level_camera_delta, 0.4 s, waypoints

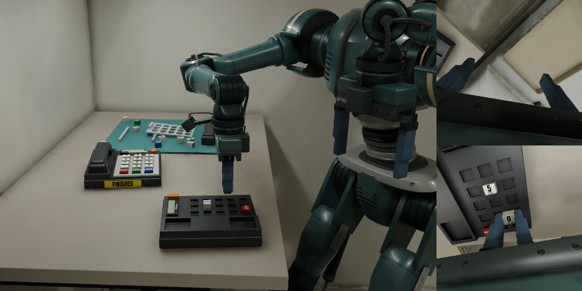R 24 424 1007, 1 100 0, -6 0 100, 19. L 234 259 726, 0 100 0, 53 0 -85, 110. Base. Camera 497, 0 32 95, 100 -1 0

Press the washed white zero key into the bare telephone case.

R510509478500501500481 L500500500
